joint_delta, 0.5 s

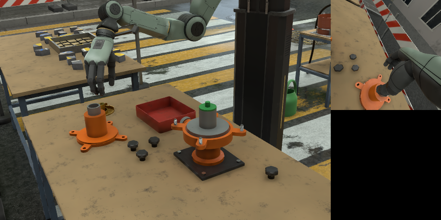R joints 20 32 82 24 -84 -39, 727 -136 994, 1 -1 -100, 93 38 1, 70, tips 20 12 149, 30 102 150, 8 100 150, -13 48 79. Torso joints 734. Base. Camera 1483 853 1440, -66 -62 -41, -67 74 -5

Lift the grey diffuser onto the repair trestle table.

R382425656432460644504t500498500i500501500m501502500r500500501 B500500500
